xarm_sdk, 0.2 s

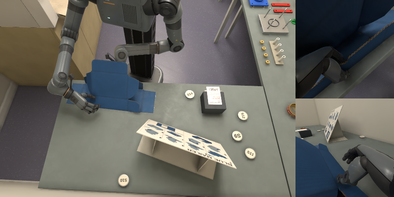R 509 -69 56, -41 48 -78, 68 73 9, 50, tips 19 17 123, 27 83 125, 6 83 125, -16 83 121. L 353 8 15, 2 -1 -100, -99 -10 -2, 7, tips 17 -35 122, 25 -58 121, 6 -58 122, -14 -62 121. Base. Camera 813 361 1020, -39 -13 -91, -30 95 -1
right.set_servo_cartesian([509.2, -68.7, 56.2, 173.2, -38.2, 141.4])
right.set_gripper_position(439)
right.move_thumb(18.9, 17.1, 123.0)
right.move_index(26.9, 83.4, 125.1)
right.move_middle(5.6, 83.0, 124.7)
right.move_ring(-15.8, 83.0, 120.5)
left.set_servo_cartesian([353.3, 7.8, 15.4, -178.8, -0.8, -84.3])
left.set_gripper_position(58)
left.move_thumb(17.1, -35.1, 121.9)
left.move_index(24.6, -57.7, 121.4)
left.move_middle(5.6, -58.4, 121.6)
left.move_ring(-13.9, -61.8, 120.9)
base.move(0.0, 0.0, 0.0)

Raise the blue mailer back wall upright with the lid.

right.set_servo_cartesian([518.3, -68.5, 54.3, 172.6, -39.2, 139.5])
right.set_gripper_position(448)
right.move_thumb(16.9, 14.6, 124.0)
right.move_index(27.1, 83.1, 125.1)
right.move_middle(5.6, 80.9, 124.7)
right.move_ring(-15.8, 79.0, 120.5)
left.set_servo_cartesian([353.3, 9.3, 4.5, -179.8, -0.3, -84.2])
left.set_gripper_position(7)
left.move_thumb(17.8, -42.8, 120.1)
left.move_index(24.7, -59.0, 123.2)
left.move_middle(5.6, -59.7, 123.4)
left.move_ring(-13.9, -59.1, 121.0)
base.move(-0.1, 0.0, 0.0)
